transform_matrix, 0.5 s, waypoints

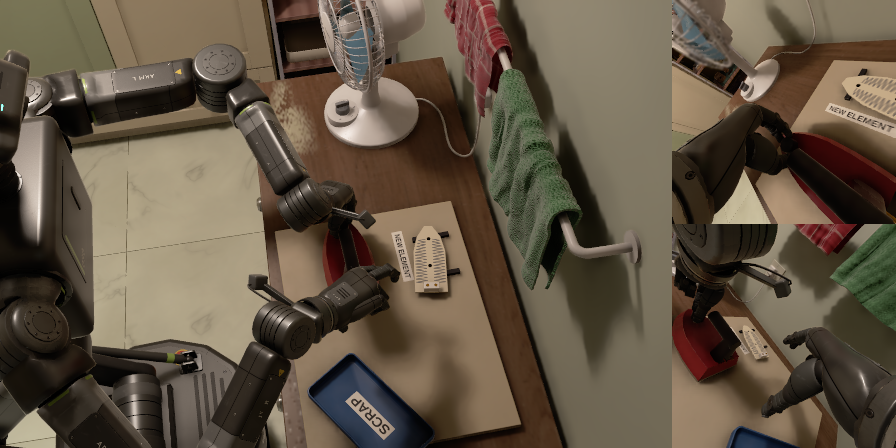R 524 -167 161, 33 20 -92, 79 47 38, 96, tips 15 -12 123, 24 105 124, 6 106 125, -10 40 66, -22 39 60. L 518 53 80, 1 0 -100, -50 -87 -1, 22, tips 14 -28 125, 25 -65 126, 6 -65 125, -10 -41 60, -22 -40 54. Camera 421 -836 1343, 6 58 -82, 98 -19 -6
right matrix: -0.512 0.795 0.327 0.524 0.859 0.473 0.195 -0.167 0.001 0.380 -0.925 0.161; gripper: 0.096; thumb: 0.015 -0.012 0.123; index: 0.024 0.105 0.124; middle: 0.006 0.106 0.125; ring: -0.010 0.040 0.066; little: -0.022 0.039 0.060
left matrix: 0.867 -0.498 0.006 0.518 -0.498 -0.867 0.003 0.053 0.003 -0.006 -1.000 0.080; gripper: 0.022; thumb: 0.014 -0.028 0.125; index: 0.025 -0.065 0.126; middle: 0.006 -0.065 0.125; ring: -0.010 -0.041 0.060; little: -0.022 -0.040 0.054

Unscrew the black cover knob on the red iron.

right matrix: -0.512 0.794 0.328 0.524 0.859 0.474 0.194 -0.167 -0.001 0.381 -0.925 0.162; index: 0.023 0.106 0.124; ring: -0.010 0.040 0.067; little: -0.021 0.039 0.059
left matrix: 0.187 -0.982 0.001 0.518 -0.982 -0.187 0.003 0.053 -0.002 -0.001 -1.000 0.082; gripper: 0.034; thumb: 0.015 -0.022 0.125; index: 0.024 -0.071 0.126; middle: 0.006 -0.072 0.125; ring: -0.010 -0.040 0.063; little: -0.021 -0.040 0.057
